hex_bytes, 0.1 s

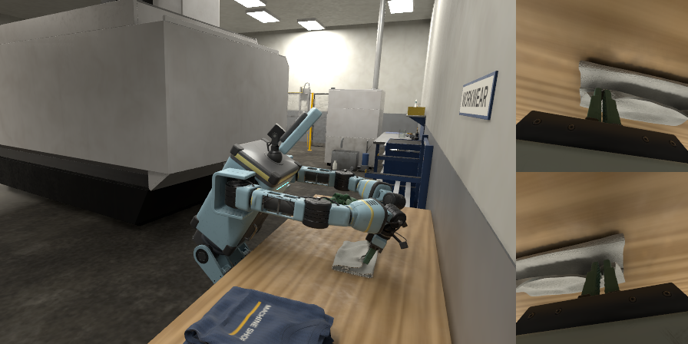R 445 597 1204, -34 93 14, -40 -1 -92, 9. L 525 593 1390, -33 93 16, -42 0 -91, 5. Base. Camera 1449, 0 20 98, 100 -2 0

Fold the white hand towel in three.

800800800800800800F63800800800800800800F02800800800
